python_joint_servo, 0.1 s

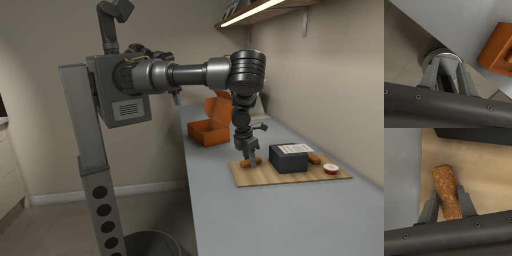R joints 97 57 -124 117 -57 -20 -29, 461 -389 26, 21 -2 -98, -10 -99 0, 31. L joints 114 53 -118 122 -63 9 -16, 457 300 162, 6 -21 -97, 9 -97 22, 32. Torso joints 782. Base. Camera -139 -1092 490, 42 85 -31, 88 -46 -8
right.servo_j([1.685, 0.992, -2.162, 2.041, -0.993, -0.348, -0.503])
right.gripper.move(0.031)
left.servo_j([1.982, 0.930, -2.052, 2.127, -1.096, 0.158, -0.285])
left.gripper.move(0.032)
torso.move(0.782)
base.move(0.000, 0.000, 0.000)

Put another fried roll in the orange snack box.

right.servo_j([1.698, 0.995, -2.159, 2.049, -1.006, -0.341, -0.495])
right.gripper.move(0.030)
